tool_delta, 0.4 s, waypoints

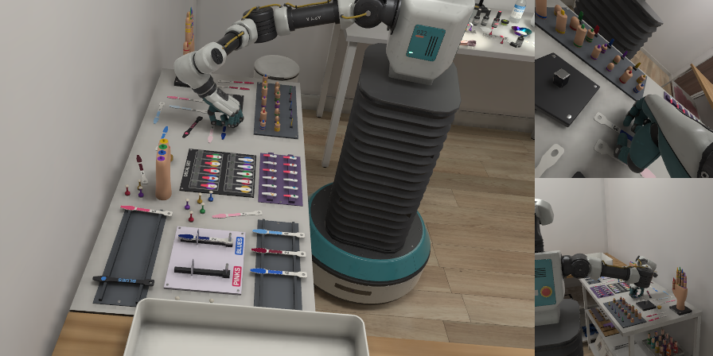R -33 854 1286, 1 100 0, 100 -1 -1, 5, tips 17 33 106, 18 61 108, 6 44 74, -10 40 66, -21 39 59. Base. Camera 854, 7 63 78, 99 -11 0

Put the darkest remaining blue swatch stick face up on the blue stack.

R500500506500500500498t500503500i500497500m500499500r500500500l500500500 B500500500
